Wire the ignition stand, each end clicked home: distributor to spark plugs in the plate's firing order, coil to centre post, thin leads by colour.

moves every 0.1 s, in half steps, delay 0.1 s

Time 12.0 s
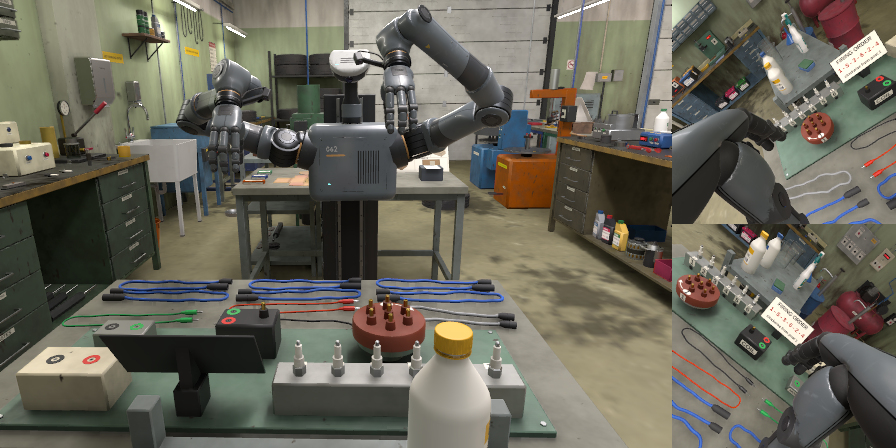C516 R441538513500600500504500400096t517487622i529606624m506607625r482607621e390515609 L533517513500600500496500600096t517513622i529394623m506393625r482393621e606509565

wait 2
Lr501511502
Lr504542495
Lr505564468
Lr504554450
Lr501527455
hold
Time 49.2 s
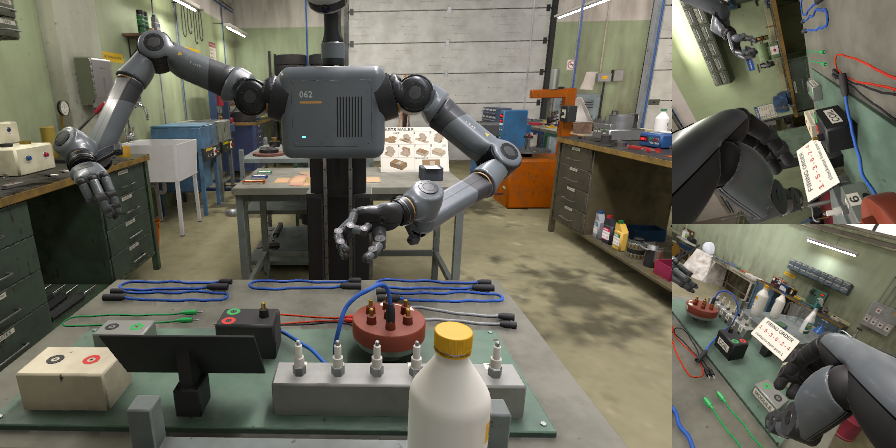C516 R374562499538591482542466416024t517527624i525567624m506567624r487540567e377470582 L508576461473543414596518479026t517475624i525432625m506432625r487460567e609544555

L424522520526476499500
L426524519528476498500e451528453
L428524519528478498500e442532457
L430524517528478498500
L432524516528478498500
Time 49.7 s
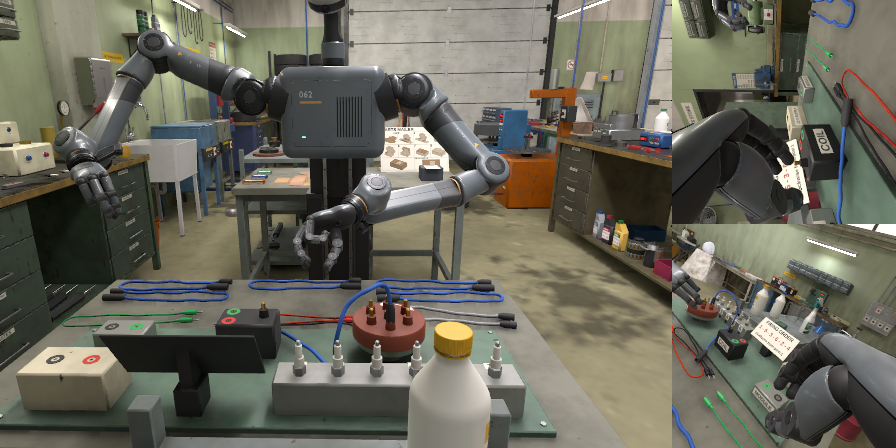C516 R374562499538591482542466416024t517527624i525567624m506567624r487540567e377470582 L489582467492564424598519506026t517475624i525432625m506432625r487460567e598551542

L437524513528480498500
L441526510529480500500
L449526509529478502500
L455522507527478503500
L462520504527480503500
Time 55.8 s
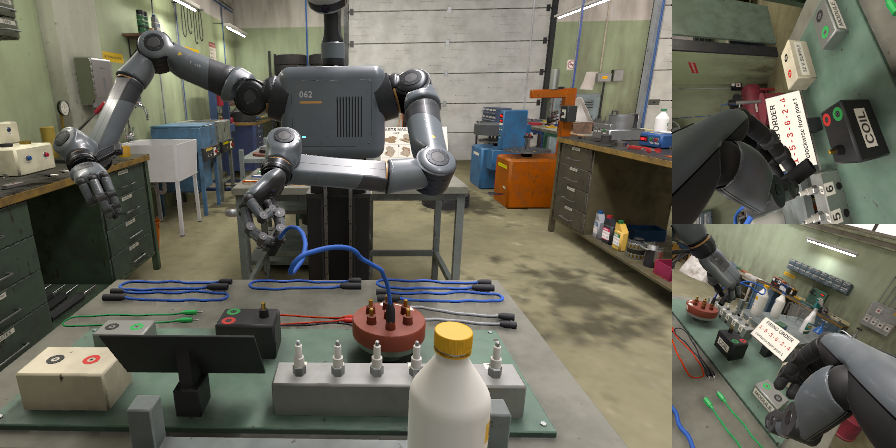C516 R374562499538591482542466416024t517527624i525567624m506567624r487540567e377470582 L472563451545567441582496557007t516465623i525441624m506442624r487458557e556542511

L527490435470512484500
L526504427470514484500e528476488
L524522417470516484500e523480491
L522536410470516486500e513488495
L522546408471518488500t506468485m500516491r500499499e506496499
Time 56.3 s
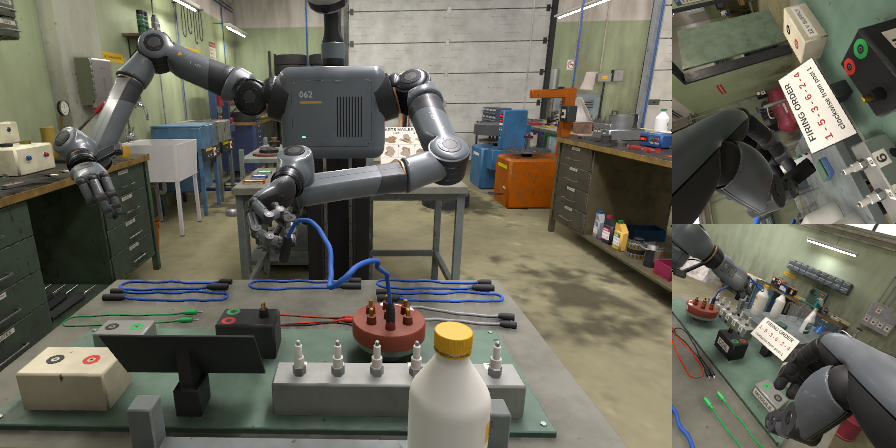C516 R374562499538591482542466416024t517527624i525567624m506567624r487540567e377470582 L479561432545540420588497547007t517465623i525441624m506442624r487458557e563536507

L520548408469520490500e496500499
L521550414469520490500e485502499
L519550425471520490500e475502497
L516546441480516492500
L514534460489510496500
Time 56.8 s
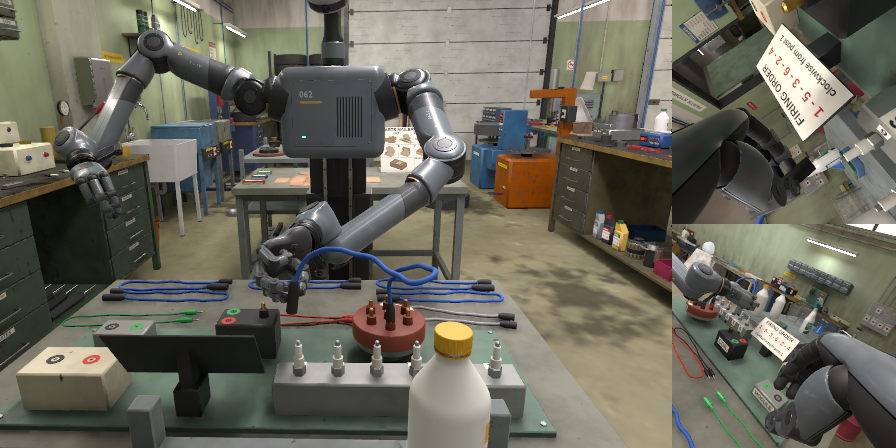C516 R374562499538591482542466416024t517527624i525567624m506567624r487540567e377470582 L484572408533511406594498533007t518465623i525440625m506443624r486457556e560536507

L508516480496506499500
hold
L500500500
Lt503468485
hold
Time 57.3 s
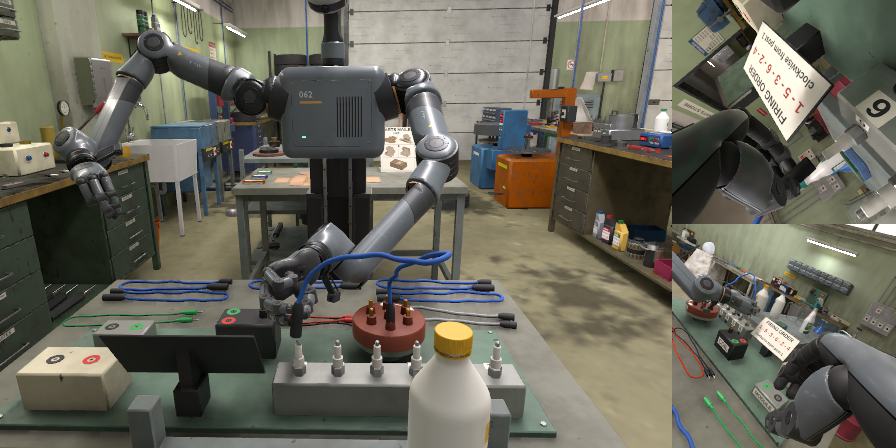C516 R374562499538591482542466416024t517527624i525567624m506567624r487540567e377470582 L486577402528505404596497528007t518465623i525440625m506443624r486457556e557536506

hold
hold
hold
hold
L500502500501500494500
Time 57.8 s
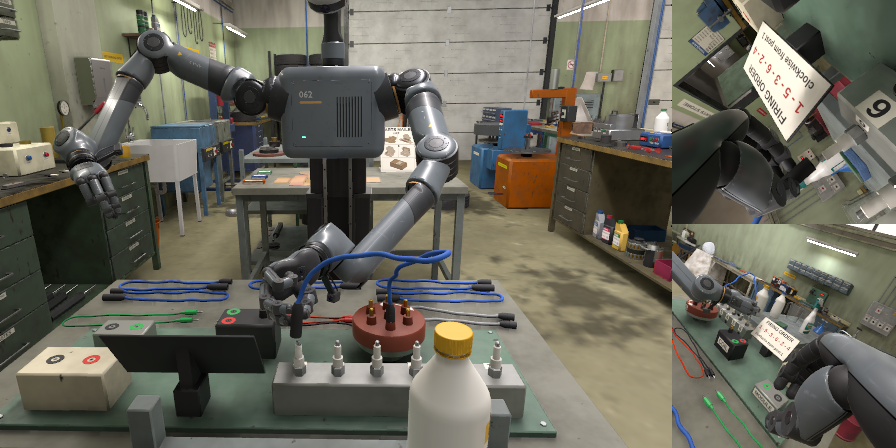C516 R374562499538591482542466416024t517527624i525567624m506567624r487540567e377470582 L486577402528506404596497528007t518465623i525440625m506443624r486457556e557536506

L500504500502500489500
L498506502502500489500
L498506502502500489500
L500508502503500493500
L500510500
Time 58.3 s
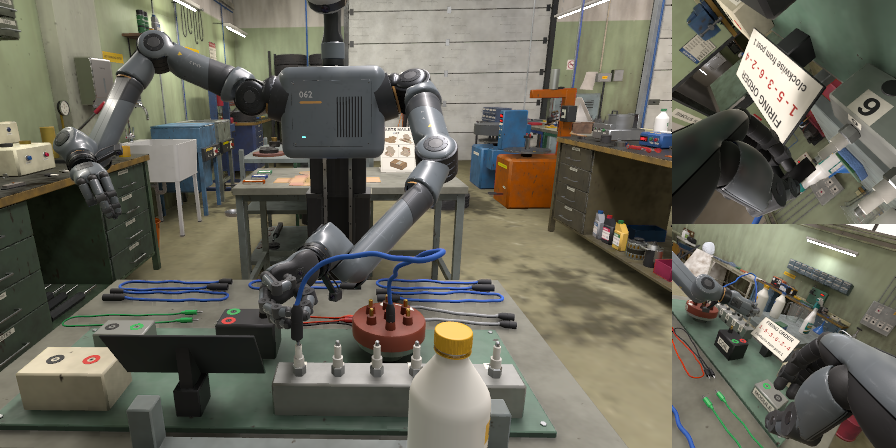C516 R374562499538591482542466416024t517527624i525567624m506567624r487540567e377470582 L486578402529505404595490528007t518465623i525440625m506443624r486457556e556536506

L500516500
L500520500
L500514500t502469485i499518492
hold
hold
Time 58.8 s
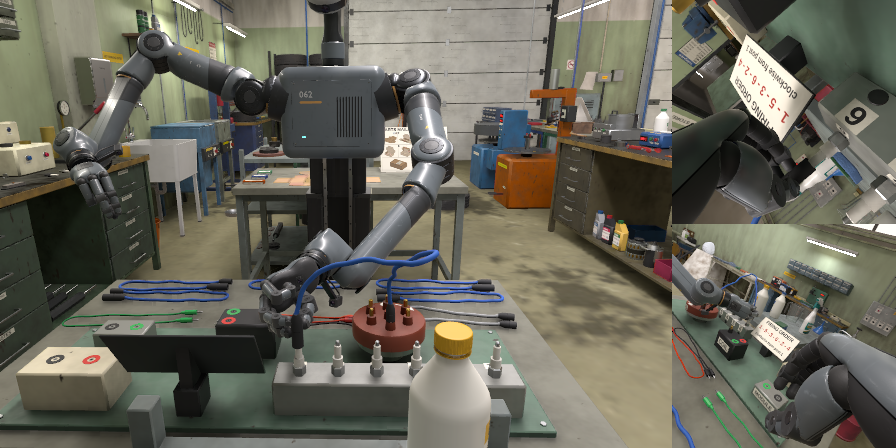C516 R374562499538591482542466416024t517527624i525567624m506567624r487540567e377470582 L485582402529505404595489528007t517465623i525441624m506443624r486457556e554537507

L502500500
L502500500
L502508500
L500516500
hold
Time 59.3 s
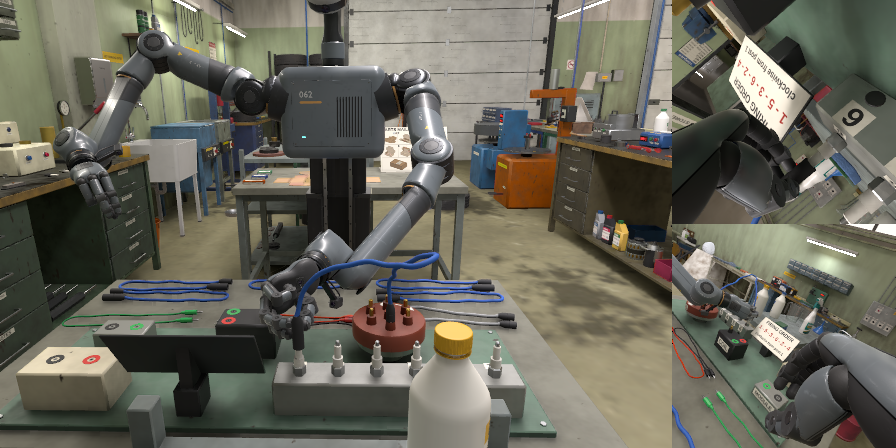C516 R374562499538591482542466416024t517527624i525567624m506567624r487540567e377470582 L486583402529505404595489528007t517465623i525441624m506443624r486457556e554537507

hold
L502508500
hold
Lt503475490i499512495m500512494
L502500500t501491497i500504498m500504498
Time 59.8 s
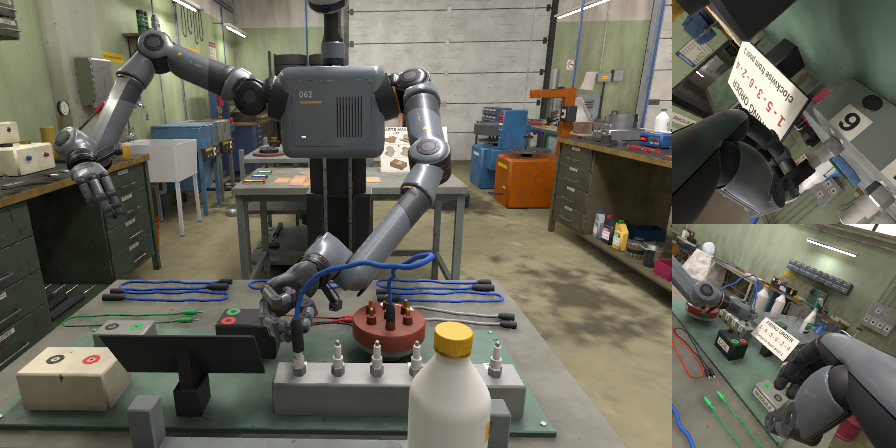C516 R374562499538591482542466416024t517527624i525567624m506567624r487540567e377470583 L485584402529505404595489528007t516465623i525441624m506443624r486457556e553537507

L502496500t500501500i500499500m500499500
Lt499501500i500499500m500499500
L500496500t499502500i500499500m500498500
Lt499502500i500499500m500498500
L500496500500500502500t499506500i500495500m500494500r500501502
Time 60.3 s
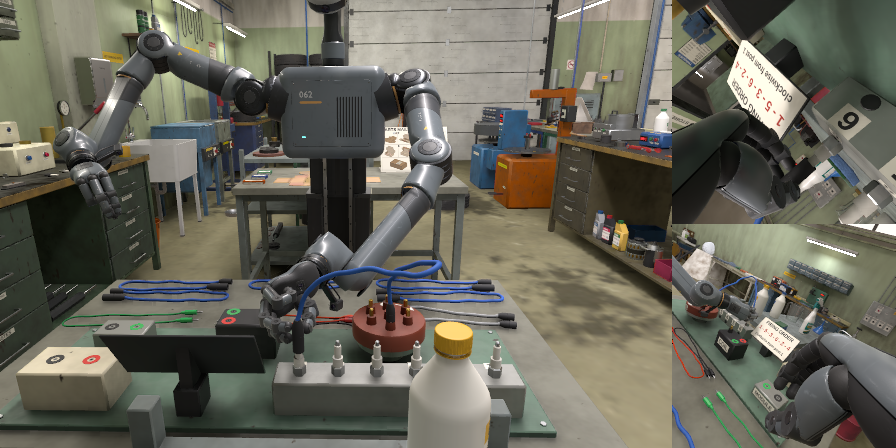C516 R374562499538591482542466416024t517527624i525567624m506567624r487540567e377470582 L486583402529505404595489528012t517468624i525438624m506441624r486457556e554537507

L500492498507498513500t500508500i501493500m500493500r500501505
L499486496515496523500t500505500i501494500m500494500
L501484494518496529500t501502500i500497500m500496500r500501505
L503484493519496531500r500501505
L501484494519496531500
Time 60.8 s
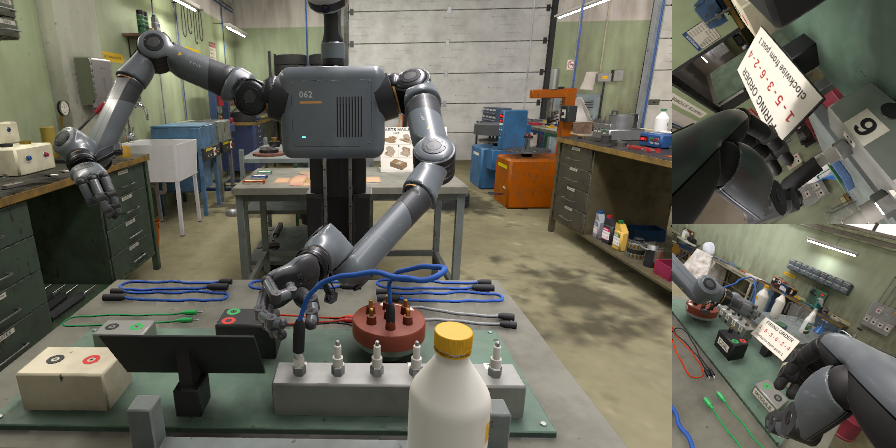C516 R374562499538591482542466416024t517527624i525567624m506567624r487540567e377470582 L486581401529518406595500530026t516475623i525432624m506433624r487458561e556537507

L501486494516496529500r500501504
L502492498510496518500
L502498500
L500498500500500500500
hold
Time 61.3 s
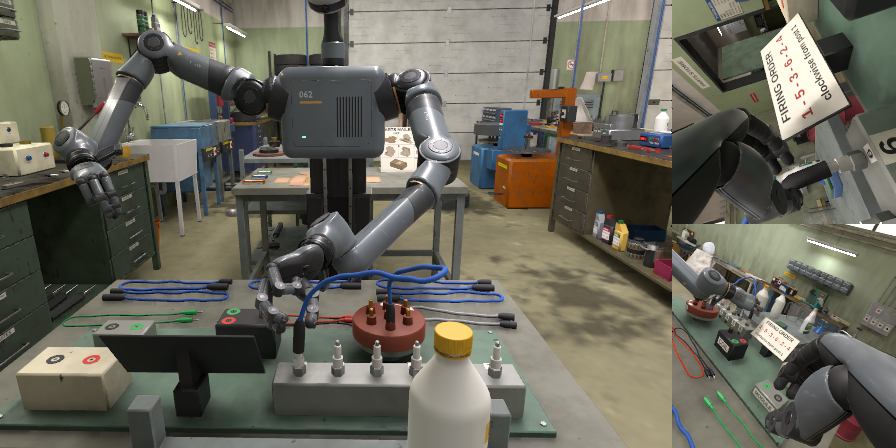C516 R374562499538591482542466416024t517527624i525567624m506567624r487540567e377470582 L486579400527534410593515534026t517475624i525432624m506432624r487460567e558537507

L500500500502500502500t500497500i500502500m500502500
L504500497510502508500t500495500i500504500m500504500
L505500495515502513500t500499500e511488494
L504500497510502510500t500501500i500504500m500504500
L502500498i500504500m500504500
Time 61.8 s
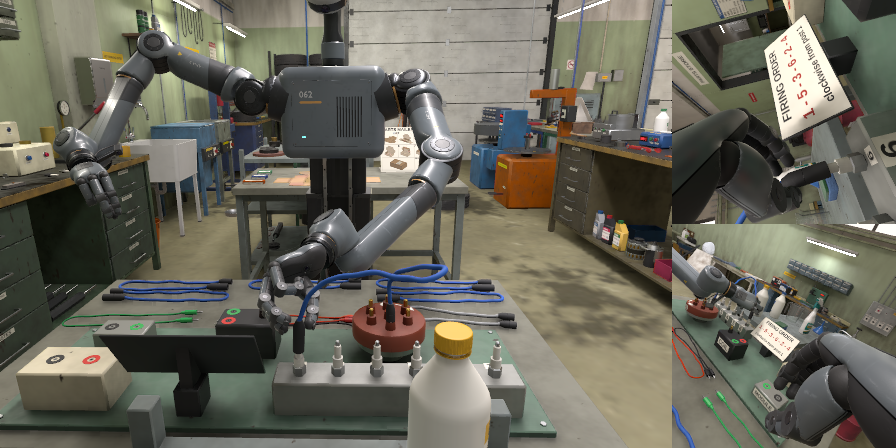C516 R374562499538591482542466416024t517527624i525567624m506567624r487540567e377470582 L486579400524541412592518534021t517472624i525435624m506435624r487460567e559536506

Li500504500m500504500
L500500500500500498500i500504500m500504500
L496500503492500489500i500504500m500504500
L495502505485498485500i500504500m500504500
L495502505489498488500i500505500m500504500
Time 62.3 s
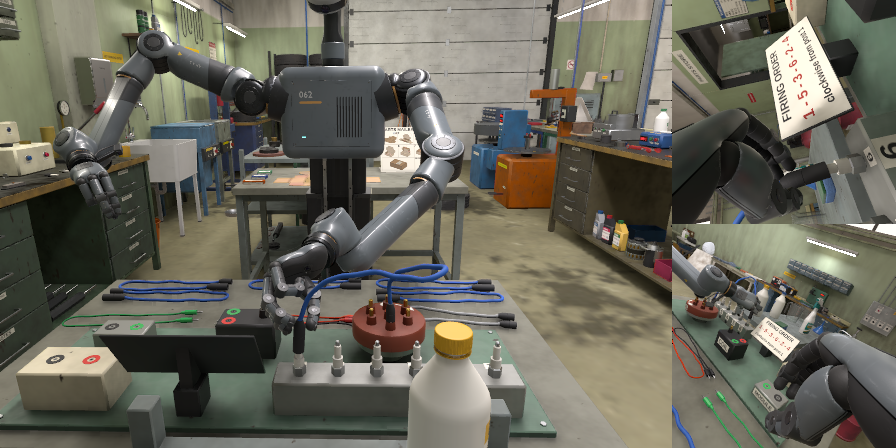C516 R374562499538591482542466416024t517527624i525567624m506567624r487540567e377470582 L486579400524540412593517533017t517474624i525440625m506441624r487460567e559535506

Li500505500m500504500
Li500505500m500504500
Li500502500m500504500
L500500500t501485497i500505498m500504498r500500499
L502508500t502476493i499509495m500507495r500500497
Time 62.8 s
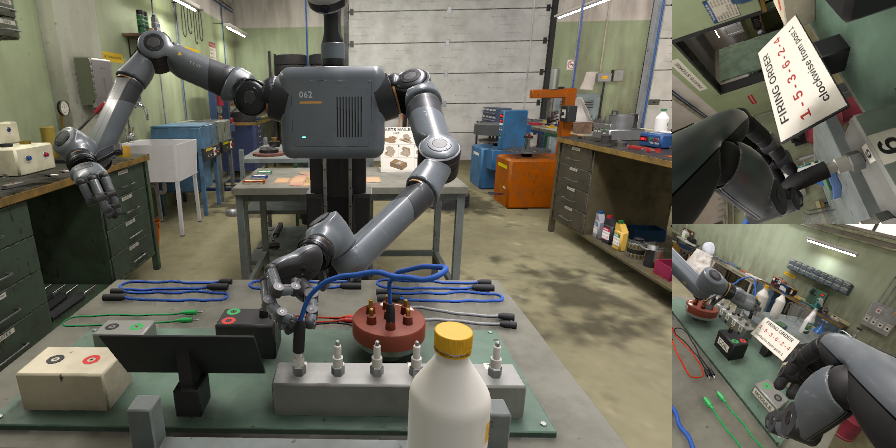C516 R374562499538591482542466416024t517527624i525567624m506567624r487540567e377470582 L486579400527535410593513533013t516475624i524445625m506447624r487460567e558536506

L502518500502500500500t503475492i499510495m500507495
L502526500t504473491i499514495m500511495r500500497
L504530499504502499500t504470489i499515494m500513494r500500497
L504536499t505467487i499517493m500514492r500500497
L505542497506500499500t507463484i498520491m500517490r500500497
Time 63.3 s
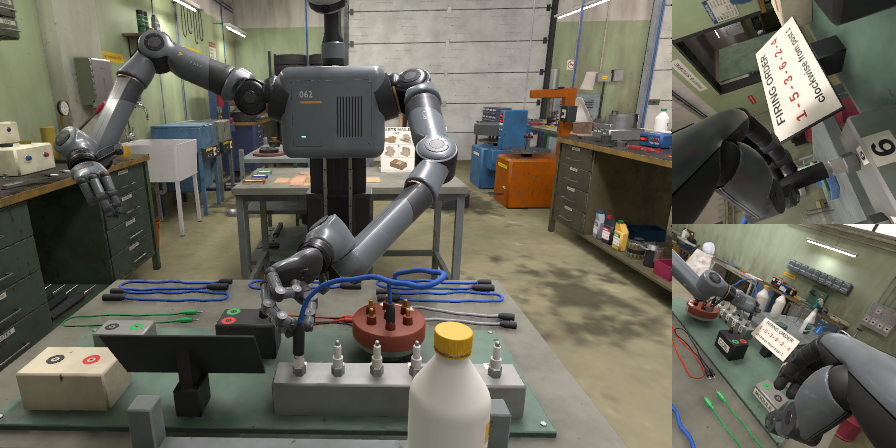C516 R374562499538591482542466416024t517527624i525567624m506567624r487540567e377470582 L485581401527535410593513533008t515471623i524446625m506446624r487459563e556537507

Lr500500497
Lt508463484
L509532494m500518491r500499497
hold
hold
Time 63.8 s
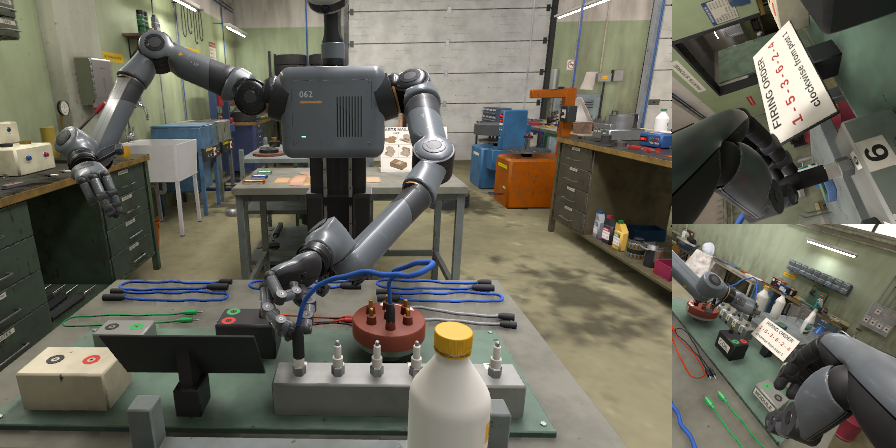C516 R374562500538591482542466416024t517527624i525567624m506567624r487540567e377470583 L485583401527535410594513533007t513471623i524447625m506447624r487459559e555537507

Lt508462484i498520491r500499499
hold
hold
L509526492504500499500
L509518492502500500500t508461483i498521491m500519490r500499500
L509508494
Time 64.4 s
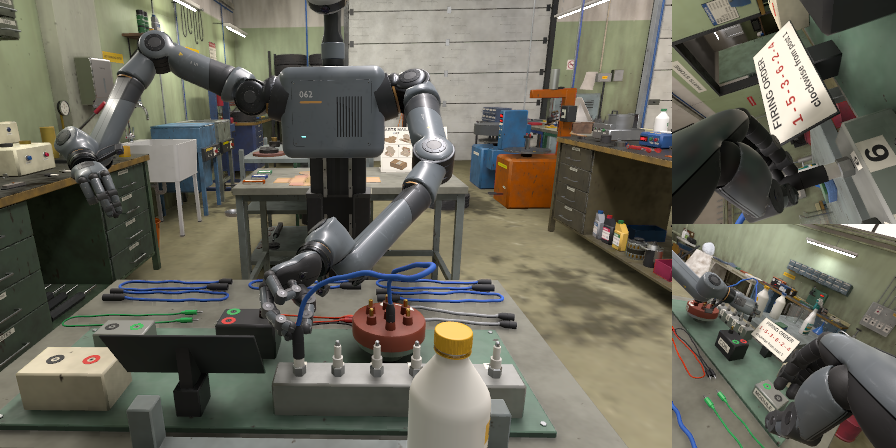C516 R374562500538591482542466416024t517527624i525567624m506567624r487540567e377470583 L485583401527535410594513533007t513471623i524447625m506447624r486458557e555537507

L507502494500498500500
L507498494
L507494494i498522490m500519489
L507494494498500500500
L507494494498500500500
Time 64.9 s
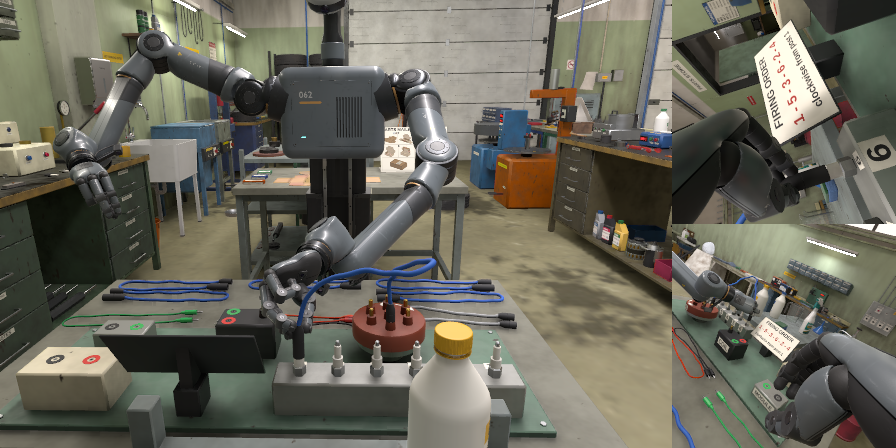C516 R374562499538591482542466416024t517527624i525567624m506567624r487540567e377470582 L485582401527535410593513533007t514471624i524448625m506448625r486457557e557537507

hold
hold
hold
L507504494500498500500t506463485i498521490
L507510494t505471491i499511495m500509494r500501503
L509506494t503490498i501495500m500494499r500503507
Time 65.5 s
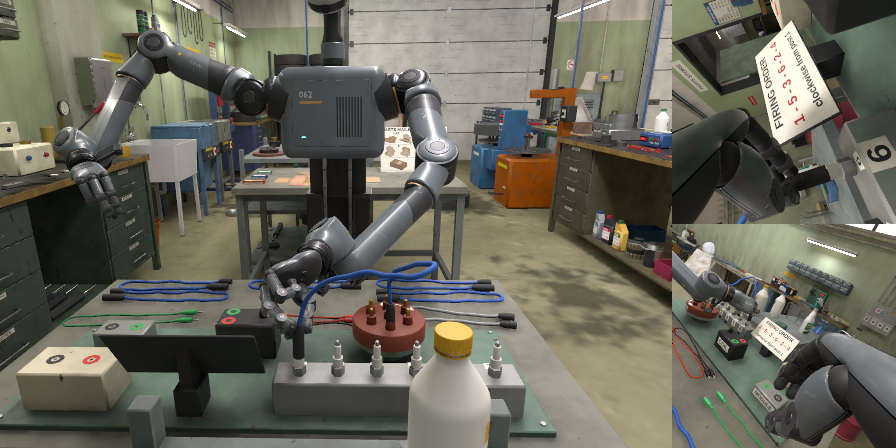C516 R374562499538591482542466416024t517527624i525567624m506567624r487540567e377470582 L485582401526535410593514533007t514472624i524448625m506448625r486457557e557537507

L510502498t503501500i501491499m500488499r500501507
L506496507i501487499m500486500r500501506
L498490519t502503500i501487499m500488500r500501504
L488476541i501492500m500495501r500501503e529496502
R499498504 L482462559i500498500m500501500e535494501
